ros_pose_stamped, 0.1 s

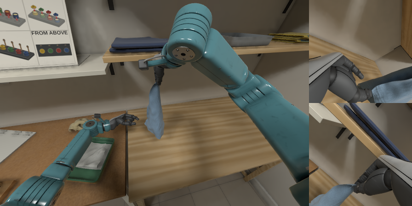R 504 -108 449, 26 0 -97, 97 1 26, 0, tips 12 43 125, 16 52 126, 6 45 63. L 554 7 194, -43 -90 2, -87 42 25, 17, tips 15 -25 124, 16 -69 125, 6 -44 74. Base. Head -12 38. Camera 147 -18 631, 77 -16 -62, -21 -98 0
right_pose: {position: {x: 0.5039, y: -0.1078, z: 0.4491}, orientation: {x: 0.698, y: 0.704, z: 0.094, w: 0.092}}
right_gripper: {position: 0.0000}
right_thumb: {thumb_x: 0.0119, thumb_y: 0.0431, thumb_z: 0.1248}
right_index: {index_x: 0.0164, index_y: 0.0525, index_z: 0.1259}
right_middle: {middle_x: 0.0064, middle_y: 0.0447, middle_z: 0.0628}
left_pose: {position: {x: 0.5539, y: 0.0065, z: 0.1942}, orientation: {x: 0.447, y: -0.538, z: 0.302, w: 0.648}}
left_gripper: {position: 0.0168}
left_thumb: {thumb_x: 0.0152, thumb_y: -0.0246, thumb_z: 0.1245}
left_index: {index_x: 0.0156, index_y: -0.0690, index_z: 0.1253}
left_middle: {middle_x: 0.0063, middle_y: -0.0438, middle_z: 0.0744}
base: {forward: 0.0000, left: 0.0000, turn_left: 0.000}
head: {pan: -0.209, tilt: 0.664}

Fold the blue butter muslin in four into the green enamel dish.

right_pose: {position: {x: 0.5039, y: -0.1080, z: 0.4492}, orientation: {x: 0.698, y: 0.704, z: 0.094, w: 0.092}}
right_thumb: {thumb_x: 0.0193, thumb_y: 0.0753, thumb_z: 0.1090}
right_index: {index_x: 0.0238, index_y: 0.0189, index_z: 0.1076}
right_middle: {middle_x: 0.0064, middle_y: 0.0447, middle_z: 0.0627}
left_pose: {position: {x: 0.5520, y: 0.0008, z: 0.1902}, orientation: {x: 0.446, y: -0.510, z: 0.307, w: 0.668}}
left_gripper: {position: 0.0169}
left_index: {index_x: 0.0155, index_y: -0.0691, index_z: 0.1252}
left_middle: {middle_x: 0.0062, middle_y: -0.0439, middle_z: 0.0746}
base: {forward: 0.0000, left: -0.0001, turn_left: 0.000}
head: {pan: -0.212, tilt: 0.664}
